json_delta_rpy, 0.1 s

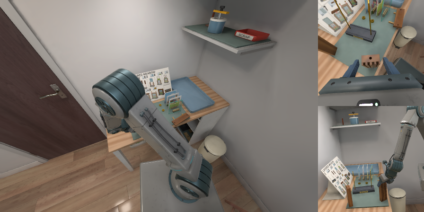R 429 239 153, 45 -42 -79, -68 -74 0, 72. Camera 2 140 810, 66 -9 -74, -14 -99 0

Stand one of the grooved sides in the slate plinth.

{"arm": {"position": {"x": 2.3, "y": -2.5, "z": -7.8}}}
